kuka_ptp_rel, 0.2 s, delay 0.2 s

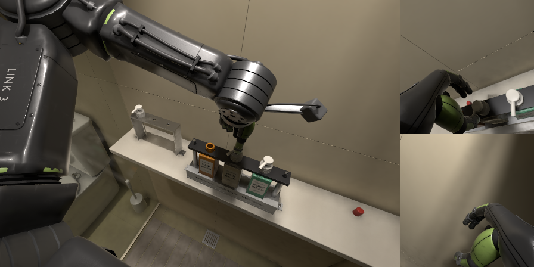R joints 147 17 -66 41 81 -107 19, 436 -166 690, 26 5 -96, 95 16 26, 52, tips 15 13 124, 24 81 126, 6 80 125, -10 40 66, -21 39 59. L joints 126 28 -108 124 80 -83 107, 417 77 215, 0 0 -100, -98 -21 0, 40, tips 15 -19 124, 23 -74 126, 7 -74 126, -10 -41 66, -21 -39 60. Torso joints 438. Base. Head 25 44. Camera 97 35 536, 66 30 -69, 42 -91 0

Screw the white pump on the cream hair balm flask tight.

R: PTP_REL {A1 0.06, A2 -0.09, A3 -0.01, A4 -0.18, A5 -0.02, A6 0.00, A7 -0.09}
R: GRIP(52.4)
L: PTP_REL {A1 -1.11, A2 -6.21, A3 -1.79, A4 -9.65, A5 10.77, A6 -6.98, A7 16.34}
L: GRIP(40.5)
